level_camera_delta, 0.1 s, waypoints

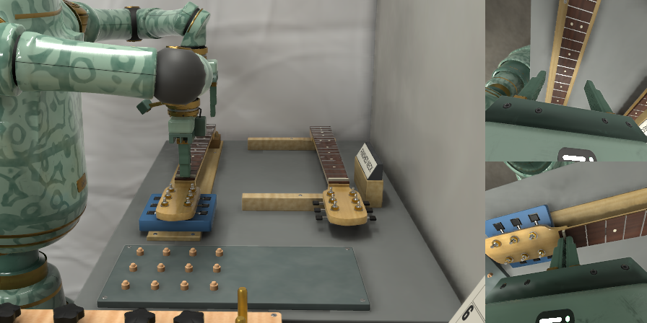R -122 405 1281, 0 100 1, 4 -1 100, 4. L -116 328 1501, 0 100 0, 100 0 -3, 75. Base. Camera 469, 0 29 96, 100 1 0

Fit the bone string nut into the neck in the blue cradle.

R500483500500499500496 L500501500499500500500 B500500500
